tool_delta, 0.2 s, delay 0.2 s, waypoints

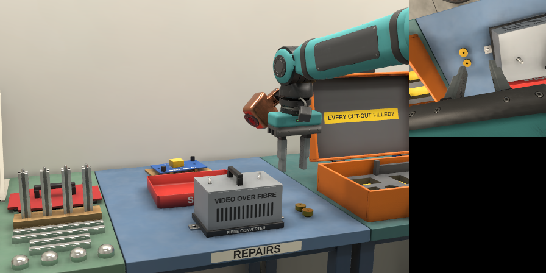R 199 326 1120, 0 100 0, -95 0 -30, 41. Camera 454, 0 23 97, 100 0 0

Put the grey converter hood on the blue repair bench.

R495564480500500500500
